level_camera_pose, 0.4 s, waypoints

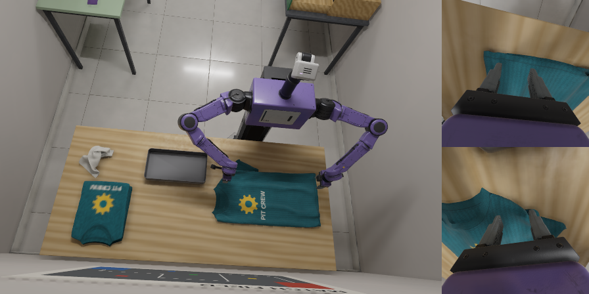R 184 1607 447, 0 100 0, 6 0 100, 56. L 781 1610 424, 0 100 0, -4 0 -100, 56. Base. Camera 2479, 9 92 37, 100 -10 0
R546902362500600500506500600056 L695902356500600500496500400056 B500500500

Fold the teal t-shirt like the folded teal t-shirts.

R546916360500600500517500599050 L694916356
